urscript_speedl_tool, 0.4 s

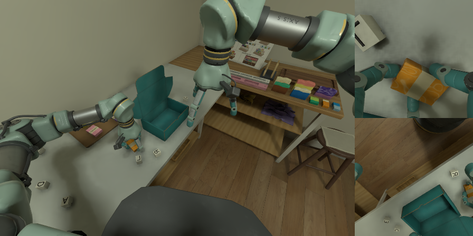R 90 290 335, 0 100 0, -98 0 20, 142, tips 0 -82 147, 71 41 147, -71 41 147. L -198 558 382, 0 100 0, -96 0 -28, 47, tips 0 32 146, 26 -15 146, -27 -17 146. Base. Camera 1372, 0 70 71, 100 0 0

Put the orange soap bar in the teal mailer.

speedl(in_tool([0.000, 0.000, 0.000, 0.00, 0.00, 0.00]), a=5) # right
rq_move(0) # right
set_thumb([0.000, 0.000, 0.000]) # right
set_index([0.000, 0.000, 0.000]) # right
set_middle([0.000, 0.000, 0.000]) # right
speedl(in_tool([-0.001, 0.002, -0.021, 0.00, 0.00, 0.00]), a=5) # left
rq_move(198) # left
set_thumb([0.000, 0.000, 0.000]) # left
set_index([0.003, -0.002, 0.002]) # left
set_middle([-0.003, 0.003, 0.002]) # left
set_base([0.000, 0.000, 0.000])
